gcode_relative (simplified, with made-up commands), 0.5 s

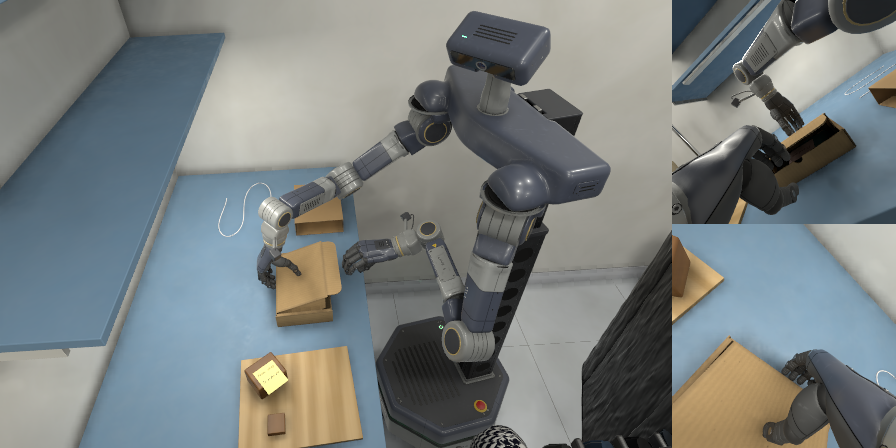R 558 -45 67, -46 6 -88, 88 -12 -47, 71, tips 15 4 124, 21 90 125, 3 90 125, -13 90 121, -27 90 109. L 357 -18 89, 53 -9 -84, -84 10 -53, 33, tips 15 -23 124, 21 -70 125, 4 -70 126, -13 -71 122, -27 -73 109. Base. Camera 576 809 1026, -15 -73 -67, -97 23 -3

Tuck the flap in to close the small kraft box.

T1 G91 G1 X1.2 Y-0.6 Z1.2 A0.0 B1.8 C0.0 S69.9
T1 M100 (middle) 1.1 0.7 0.1
T2 G91 G1 X1.0 Y-0.3 Z0.9 A0.8 B-0.1 C0.0 S33.2
